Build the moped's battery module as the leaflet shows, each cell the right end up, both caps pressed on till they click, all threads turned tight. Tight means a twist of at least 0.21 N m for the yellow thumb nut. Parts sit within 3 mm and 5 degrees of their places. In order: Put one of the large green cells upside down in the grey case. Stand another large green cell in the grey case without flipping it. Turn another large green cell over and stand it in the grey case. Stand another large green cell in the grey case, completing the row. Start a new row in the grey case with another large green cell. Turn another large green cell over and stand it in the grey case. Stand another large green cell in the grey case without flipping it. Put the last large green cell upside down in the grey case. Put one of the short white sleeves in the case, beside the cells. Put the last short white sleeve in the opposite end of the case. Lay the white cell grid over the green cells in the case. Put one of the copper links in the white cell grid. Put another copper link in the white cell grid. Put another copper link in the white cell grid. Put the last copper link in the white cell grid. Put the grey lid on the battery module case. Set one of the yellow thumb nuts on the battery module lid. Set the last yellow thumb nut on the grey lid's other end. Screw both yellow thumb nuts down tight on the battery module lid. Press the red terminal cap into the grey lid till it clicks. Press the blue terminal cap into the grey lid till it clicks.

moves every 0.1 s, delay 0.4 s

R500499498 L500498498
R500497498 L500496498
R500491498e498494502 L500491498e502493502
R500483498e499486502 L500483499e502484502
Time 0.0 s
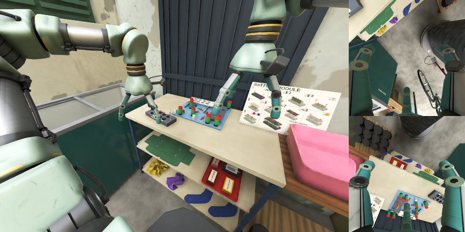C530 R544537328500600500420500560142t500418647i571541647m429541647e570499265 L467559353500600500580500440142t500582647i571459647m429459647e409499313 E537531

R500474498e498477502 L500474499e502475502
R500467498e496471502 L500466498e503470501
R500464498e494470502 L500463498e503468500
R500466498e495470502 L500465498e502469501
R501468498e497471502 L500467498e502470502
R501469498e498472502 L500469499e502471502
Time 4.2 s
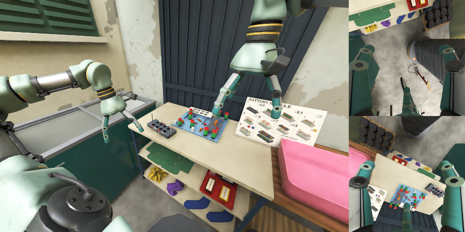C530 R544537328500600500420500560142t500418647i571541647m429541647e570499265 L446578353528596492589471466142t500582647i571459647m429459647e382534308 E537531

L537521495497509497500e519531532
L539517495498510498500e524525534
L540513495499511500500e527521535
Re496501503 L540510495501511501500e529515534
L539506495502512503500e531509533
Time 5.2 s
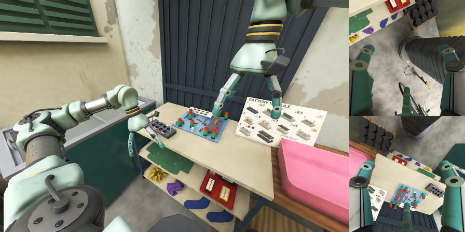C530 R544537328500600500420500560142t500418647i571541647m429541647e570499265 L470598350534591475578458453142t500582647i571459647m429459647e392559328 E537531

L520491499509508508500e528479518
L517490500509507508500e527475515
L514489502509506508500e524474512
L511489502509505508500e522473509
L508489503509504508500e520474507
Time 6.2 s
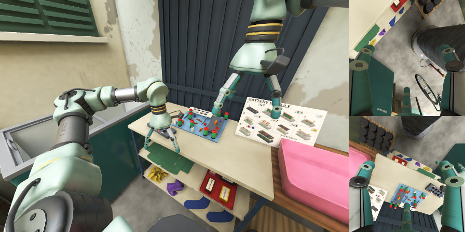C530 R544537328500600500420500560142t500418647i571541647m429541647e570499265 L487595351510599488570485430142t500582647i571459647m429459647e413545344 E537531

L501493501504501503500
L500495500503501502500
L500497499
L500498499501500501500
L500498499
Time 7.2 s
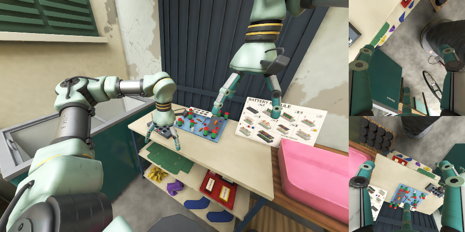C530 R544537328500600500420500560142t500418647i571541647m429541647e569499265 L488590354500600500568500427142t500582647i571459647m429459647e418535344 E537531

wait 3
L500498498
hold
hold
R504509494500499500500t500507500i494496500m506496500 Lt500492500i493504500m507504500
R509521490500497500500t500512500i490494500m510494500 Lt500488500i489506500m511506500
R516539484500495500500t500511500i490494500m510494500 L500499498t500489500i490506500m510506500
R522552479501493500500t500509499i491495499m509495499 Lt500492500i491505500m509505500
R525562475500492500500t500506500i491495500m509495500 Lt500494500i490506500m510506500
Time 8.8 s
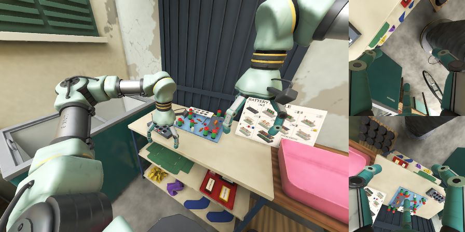C530 R550552323500600500416500555114t500434647i556532647m444532647e585506263 L488590353500600500568500427114t500567647i556468647m444468647e418535344 E537531

R530565470500490500500t500508500i490494500m510494500 Lt500492500i490506500m510506500
R533562468500489500500t500509500i490494500m510494500 Lt500491500i490506500m510506500
R536558464500487500500t500509500i489494500m511494500 Lt500492500i490506500m510506500
R540553461500486500500t500511500i490495500m510495500 Lt500489500i495503500m505503500
R544547457500484500500t500512500i495497500m505497500 Lt500488500i496502500m504502500
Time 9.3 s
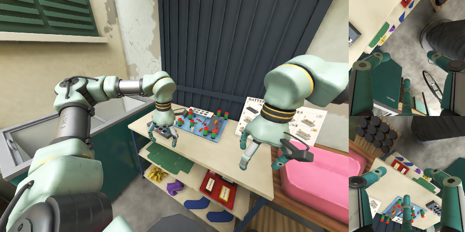C530 R560579313500600500410500543084t500444647i541524647m459524647e605521259 L488590353500600500568500427084t500556647i541477647m459477647e418535344 E537531

R547541454500483500500t500512500i497498500m503498500 Lt500488500
R550533452500482500500t500502499i498498499m502498499 Lt500497499i493504498m507504498
R552527449500482500500t500506498i490494496m510494496 Lt500491497i485509495m515509495
R555520448500481500500t500504500i499500500m501500500 Lt500497500i501500500m499500500
R556514447500481500500t500504501
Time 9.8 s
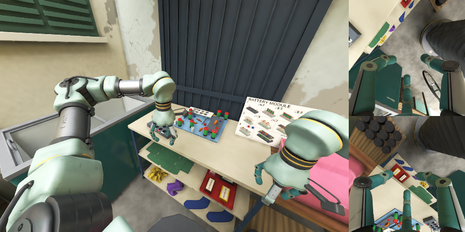C530 R574602300500600500404500527052t500460647i527516647m473516647e620536247 L487590353500600500568500427056t500540647i530483647m470483647e418535344 E537531

R556510447500480500500t500503501e515504428 Li508495502m492495502
R556507446500480500500t500502500e510503427
R556506446500480499500e505504430
R554506448500481499500i501500500m499500500e501505434
R547505455500483499500e498507446
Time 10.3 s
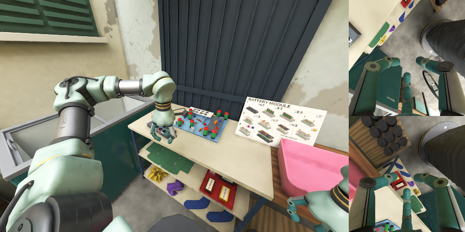C530 R595613281499600500400499502041t500469646i523514646m477514646e632542222 L487590353500600500568500427042t500531646i525486646m475486646e417535344 E537531

R537504464500487500500
R523502478500491500500
R511500488
hold
hold
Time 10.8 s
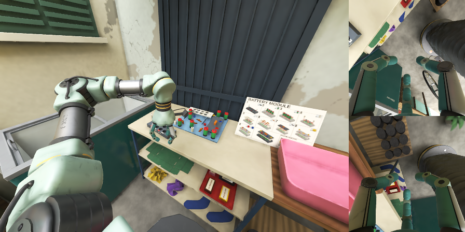C530 R617616262500600501403500476042t500471646i525515647m475515647e635544194 L487590354500600500568500427048t500532647i528484646m472484646e417535345 E537531

hold
hold
hold
hold
R499498499 L499499499
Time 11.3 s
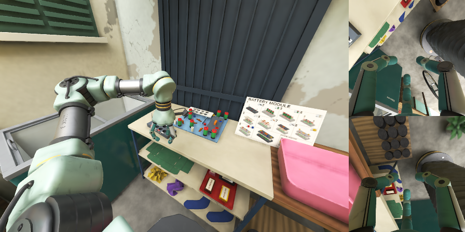C530 R623616256499600501405500469043t500471646i525515647m475515647e634545187 L487590354500600500568500427048t500532647i528484646m472484646e418535345 E537531

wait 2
R499498499 B503501504
L499499499 B511505516
B522511533
L499502504500500500500 B534516549
B543521561
B548524570
B549526573
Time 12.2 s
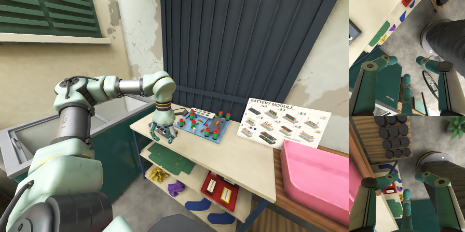C530 R623616257499600501405500469043t500471646i526515647m475515647e633545187 L488589354500600500568500427048t500532647i528484646m472484646e419535347 E537531

B547524570
L496496495 B542521562
B534517550
B523511535
B511505517
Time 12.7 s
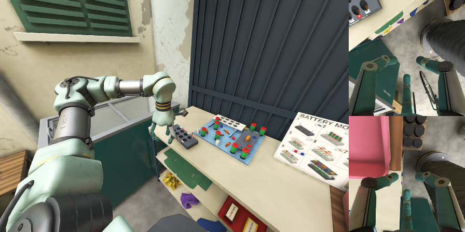C530 R622616257499600500405499469043t500471646i526515647m475515647e633545187 L487590354500600500569500427048t500532647i528484646m472484646e417535344 E537531

B508501511
B515501519
R502499499500500500500 B527501535
B537502549
B546503560
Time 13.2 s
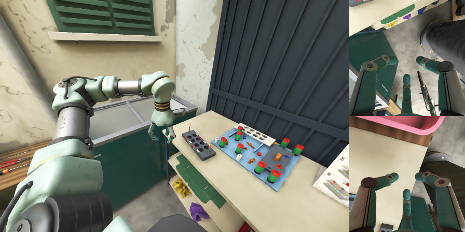C531 R622616255500600500405500469043t500471646i525515647m474515647e634545184 L487590352500600500568500427048t500532647i528484646m472484646e417535342 E537531

B551505567
B552505568
B550505565
B544504558
B536503548
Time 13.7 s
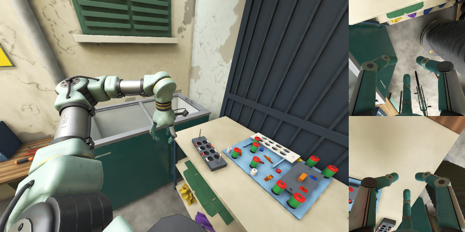C530 R623616257499600500405499469043t500471646i526515647m474515647e631545183 L488590354500600500568500427048t500532647i528484646m472484646e419535345 E537531

B525501534
B513500518
hold
hold
hold
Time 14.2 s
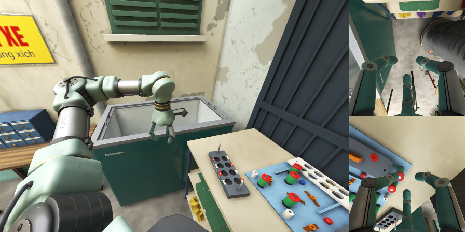C531 R622616255499600500405499469043t500471646i526515647m474515647e632545183 L487590353500600500568500427048t500532647i528484646m472484646e417535343 E537531

R500500501
hold
hold
hold
hold
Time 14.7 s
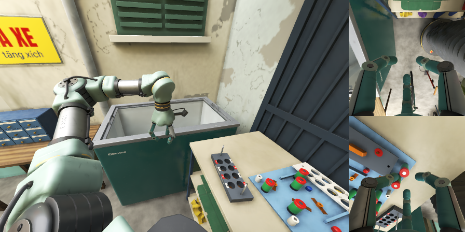C530 R623615256500600500405500469043t500471646i526515647m474515647e634545188 L487589353500600501568500427048t500532647i528484646m472484646e417535345 E537531

hold
L499499499 E490502
E468507
E437514
E403521
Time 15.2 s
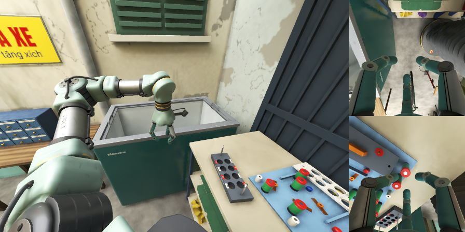C530 R622616256500600500405500469043t500471646i526515647m474515647e634545187 L487590353500600500568500427048t500532647i528484646m472484646e417535344 E537531

E374527
E353532
E342534
E342534
E354532
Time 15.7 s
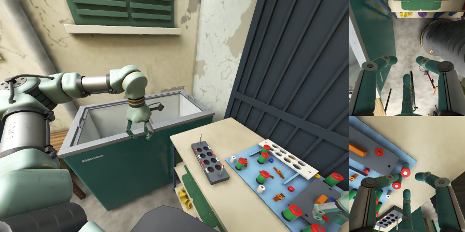C534 R612615287500600500416500445043t500471646i526515647m474515647e640544223 L456589347500600500585500447048t500532647i528484646m472484646e391534320 E522534

E376527
E407520
R500499499 E444512
hold
hold
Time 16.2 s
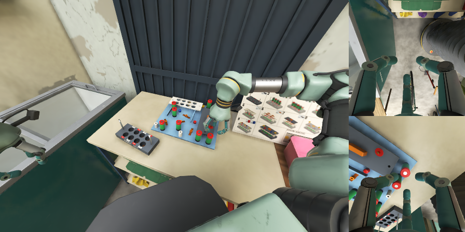C542 R548612348500600500472500404043t500471646i526515647m474515647e611541319 L391586292500600500599500515048t500532647i528484646m472484646e359531229 E482543

hold
hold
hold
hold
R499508500
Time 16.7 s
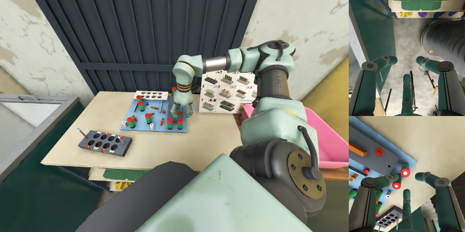C546 R508611359500600500504500400043t500471646i526515647m474515647e577540351 L377585255500600500589500546048t500532647i528484646m472484646e367530185 E463547

R498518500
R497530500
R496536501
R497536500501500500500
R499530500
R500520499
hold
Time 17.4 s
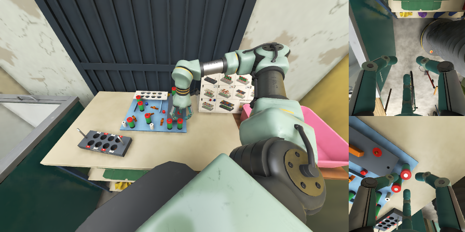C546 R507617359500600499504499400043t500471646i526515647m474515647e576542352 L377585255500600500589500546048t500532647i528484646m472484646e367530185 E463547

hold
hold
hold
Rt500504500i496498500m504498500
Rt500511500i490494500m510494500
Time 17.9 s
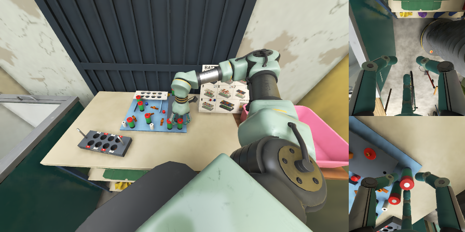C546 R506627359500600500504500400043t500471646i526515647m474515647e574547353 L377585255500600500589500546048t500532647i528484646m472484646e367530185 E463547

Rt500506498i492495497m508495497
Rt500502500i498499500m502499500
Rt500504499i495497498m505497498
Rt500515495i483490492m517491492
Rt500523489i472484483m527485483
Rt500523488i472484481m527485482
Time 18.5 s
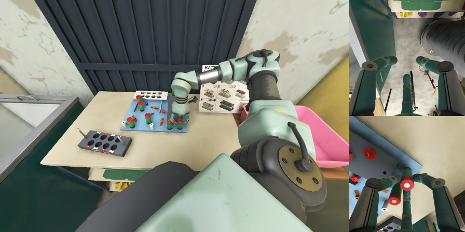C546 R506627359500600500504500400029t500477646i520511647m481511647e574547353 L377585255500600500589500546048t500532647i528484646m472484646e367530185 E463547

R501496499t500517491i478487487m521488488 L501499500
R501487499t500517492 L504499502501499497500
R500473499i479486487 L508498506502497493500
R496455497498499503500 L513498511504495487500
R491443493496498506500e508478494 L517499515506493482500
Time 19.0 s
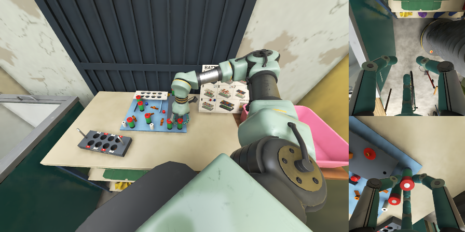C546 R506627359500600500504500400025t500479646i518511646m483510646e574547353 L377585255500600500589500546048t500532647i528484646m472484646e367530185 E463547

R483447486493497512500t500519490i476485485m524487486 L520500518507492479500
R476458481491496518500t500522488i473483482m526485483 L521500520507492477500
R470472477489496522500t500524487i470482479m529484480 L522500520507492476500
R468479477488496523500 L522499521508492476500
R467482476488496524500i471481479 L523499521508492477500
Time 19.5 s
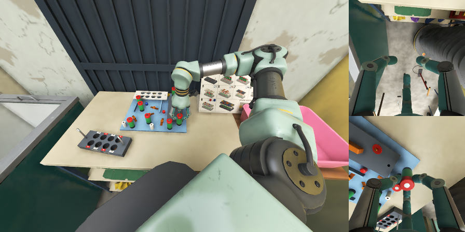C546 R505614358496600498505498400025t500479646i518511646m483510646e576543352 L382585259513599504585486550048t500532647i528484646m472484646e366532186 E463547

R467483476487495524500 L523500521508491477500
R467483475487495525500 L522500521508491477500
R467484476487495525500 L522500520508491476500
R467484476488496525500 L522500520508491476500
R467484476488496524500 L523501520508491476500
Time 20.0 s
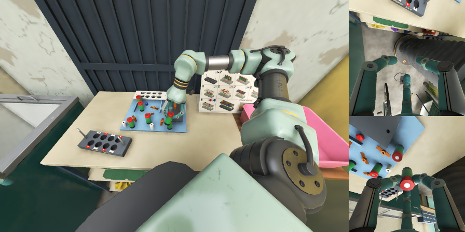C546 R492603349469594483513486402025t500479646i518511646m483510645e580544350 L391585268542589517571457556048t500532647i528484646m472484646e365538187 E463547

R467485476488496524500 L523501521507491476500
R467485476487496524500e493516504 L523501521508492476500
R466485476487496525500 L523501521508492477500
R466485476487496525500m527483481 L524501520508491477500
R466485475488495525500 L524501520507491477500e499520504
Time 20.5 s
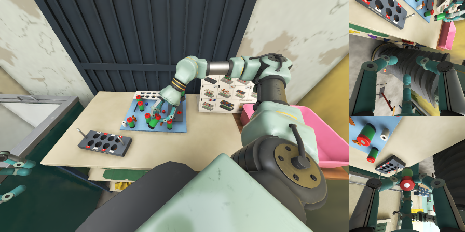C546 R478597340443575466526476406025t500479646i518510646m483510645e582550350 L400585277564570531546432557048t500532647i528484646m472484646e364546188 E463547

R466485475488495524500 L524501520507491476500
R466485475488496524500 L524501520508491476500
R465486476487496524500 L524501521508491476500
R465486476487496524500 L524501521508491477500
R467487476488496524500 L525501521507492477500
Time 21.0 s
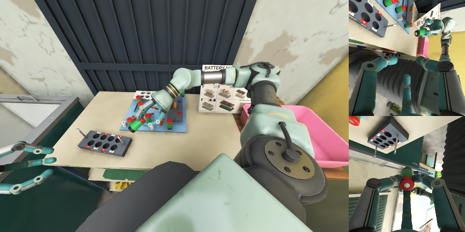C546 R466592331427549452539471412025t500479646i518510646m483510645e578557352 L409585285577546544519418554048t500532647i528484646m472484646e363555188 E463547

R472492479490497520500 L529501523506493480500
R479497484492498516500 L532501525505494483500
R488500490 L534500525504496489500
R495501495497499505500 L533499524502497494500
L530498521
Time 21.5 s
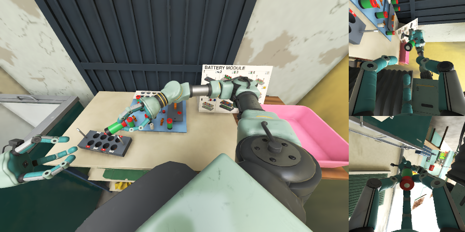C546 R450585320420513441555473421025t500479646i518510646m483510645e569572354 L419584295581513557483412544048t500532647i528484646m472484646e364565191 E463547

L527498518
L518499512
R500498498 L510499506
hold
hold
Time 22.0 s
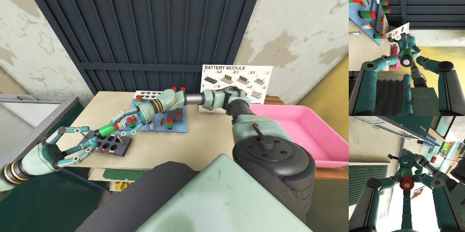C546 R446585317421500439559474423025t500479646i518510646m483510645e563583352 L431584304579500561470413540048t500532647i528484646m472484646e365576200 E463547

hold
hold
Lt500491500i493504500m507504500
Lt500487500i490506500m510506500
Lt500488500i490506500m510506500
Lt500494500i496503500m504503500
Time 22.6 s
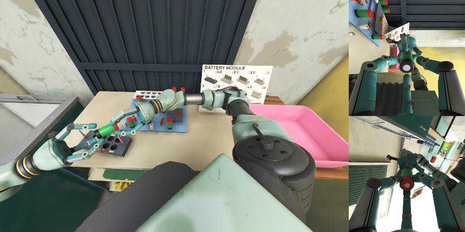C546 R446584317421500439559474423025t500479646i518510646m483510645e563583352 L434584307579500561470413540048t500532647i528484646m472484646e365577205 E463547

Lt500500499i501500500m504502500
Lt500489495i488507494m510506495
Lt500481491i478513488m519511489
Lt500482492i480512489m516509490
L501499499t500484493i481512490m515509492
Li482512490m515508492
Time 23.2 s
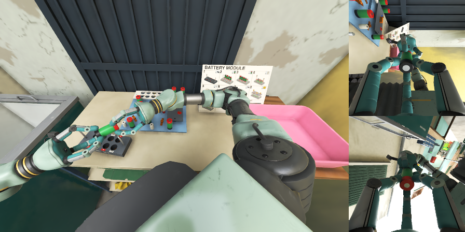C546 R446584317421500439559474423025t500479646i518510646m483510645e563583352 L434584307579500561470413540029t500522647i521487647m482490647e365577204 E463547

hold
Lt500485493
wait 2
Rt500513494i484489491m515491492
Rt500499500i499500500m501500500
Rt500499500i501501500m499501500
Rt500498500i502501500m498501500
Rt500497500i502501500m497501500 Li482513490
Rt500494500i504502500m494503500
Ri504503499m494503500
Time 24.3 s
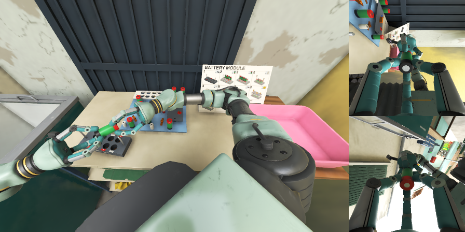C546 R446584317421500439559474423028t500478646i520511646m482511646e563583352 L434584307579500561469413540026t500520647i520488646m484490646e365577205 E463547

R501499499
Ri501501500
Rm499501501
R505499502 L496498496
R513499508 L487498491500500501500
R523501517502500498500 L479499492498501505500e496481493
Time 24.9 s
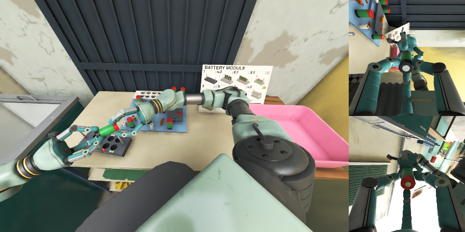C546 R446584317421500439559474423042t500471646i526515646m476514646e563583352 L434585307579500561470413540026t500520647i520488646m484490646e365577205 E463547

R532504524505500494500 L476501499495503512500e494468503
R535508527509500489500 L476502509492505518500e493457516
R532511526512500484500 L477503516490505521500e495454527
R527514523514500481500 L478503519490505522500e497452531
R523514521515500479500e507476502 L478503520489505523500e500453534
R521515519516500479500e505466504 L479503520490506523500i482514490m514509492e503455538
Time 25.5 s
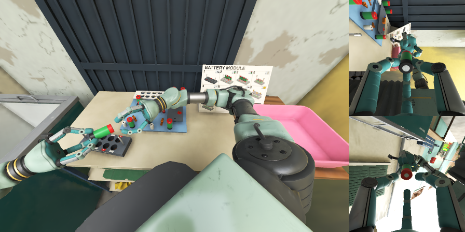C546 R451585321421503439558474423042t500471646i526515646m475515647e569581352 L429585305580505560474413542026t500520647i520488646m484490646e364573202 E463547

R521514519516500479500 L479503520489505524500e506458538
R521515519516500479500 L480503521489505524500e509459539
R521514519516500479500 L480502521489505523500e512460540
R521515518516500479500 L480502521490505523500e515462542
R521515519516500479500 L480503521490505523500e518464543
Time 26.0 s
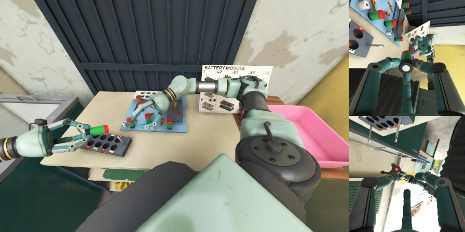C546 R462592330425532442552475419042t500471646i526514646m475515647e576569351 L420588312578535552502416554026t500520647i520488646m484490646e363555213 E463547

R520515518516500479500 L481503520490505523500e521466544
R520515518516500479500 L481503520489505523500
R520515518517500479500 L481503520489506523500
R520516518516500479500 L481504521489506524500
R519515517516500479500 L481504521490506524500t501484493i481515489m515510492
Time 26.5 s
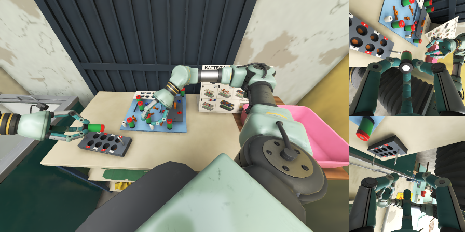C546 R469598338436559451547479414042t500471646i526514646m475515647e576558352 L413590319567562540528428564025t500520647i520488646m484490646e367540228 E463547

R519516517516500479500 L481503521490505524500t501482492i478516487m517511490
R519516517516500479500 L481504520490505523500t501483492i480515488m515510491
R519516517516500479500 L481503520490505523500t501485493i482514490m513509493
R519516517516500479500 L482504520490505523500t501485493
R519516517516500479500 L482504520490505523500t501483492i480515488m516510491
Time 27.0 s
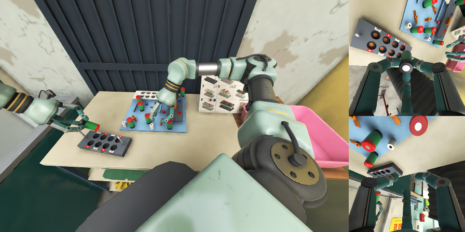C546 R478606346456584466542486410042t500471646i526514646m475515647e573551354 L405593327547585525552451570025t500520647i520488646m484490646e377528245 E463547

R517515515515500481500 L484503518491505521500t501484493i482514490m514509493e537511542
R514512513512500484500 L487503514492504517500t501485493i482513490m513509493e531515535
R510508508509500489500 L491502509495503512500t501483492i480515488m515510491e521515525
Lt501485493i482513490m513509493
L497499500t501485493
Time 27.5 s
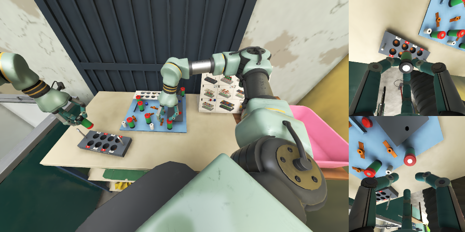C547 R487614354485598488539495408042t500471646i526514646m475515647e566545355 L395596336517598508569483570025t500520647i520489646m484490646e391524262 E463547

Lt501485493
L500498498500500501500
hold
hold
hold
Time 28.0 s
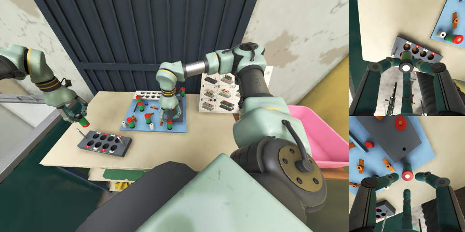C547 R491617358499600499538500408042t500471646i526514646m475515647e561543356 L391598340501600500573499568026t500520647i520489646m484490646e399527270 E463547

hold
L499498496
R499498498
L499498496
hold
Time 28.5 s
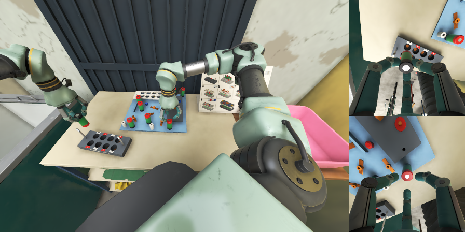C547 R491617359499600500538500408042t500471646i526514646m475515647e561543356 L391597341500600500574500568026t500520647i520489646m484490646e399527271 E463547

hold
hold
R501508498500500499500 L502510497
R501517498 L504522497t501484493m512508494e495520503
R501524498 L504538496500500501500
R500525499 L504547497
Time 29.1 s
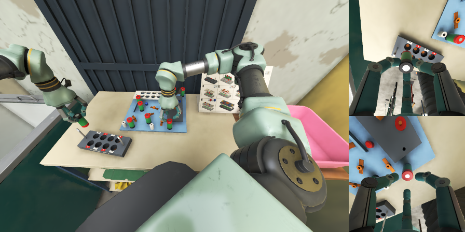C547 R491617358499600500538500408042t500471646i526514646m475515647e560543356 L391597340500600500574500568026t500520647i520489646m484490646e399527270 E463547

R500518499 L503549497
L502546498
L501539498
R500499498501500500500 L501534497t501485493m511508494
L501527497
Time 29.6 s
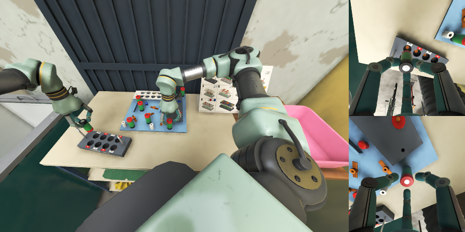C547 R491623358500600499538499408042t500471646i526514646m475515647e559546357 L392607340499600500573501568026t500520647i520488646m483490646e397532271 E463547

L500522498
L500514498
hold
hold
Lt501484493i481514489m513509493
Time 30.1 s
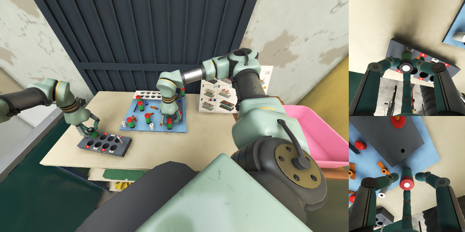C547 R491626358500600500538500408042t500471646i526514646m475515647e559547357 L392624340499600500573501568026t500520647i520488646m483490646e396542272 E463547

Lt501485493m511508494
Lt501485493
Lt501485493
Rt500503500i497498500m504497499 Lt501488495i486511493m509506496
Rt500511500i490495500m510494499 Lt500496499i495504498m503502499
Rt500505499i493496498m508495497 Lt500501500i501500500m499500500
Rt500501500i498499500m501499500 Lt500502500i502499500m498499500
Rt500505498i494497498m505497498 Lt500503500i502499500m497498500
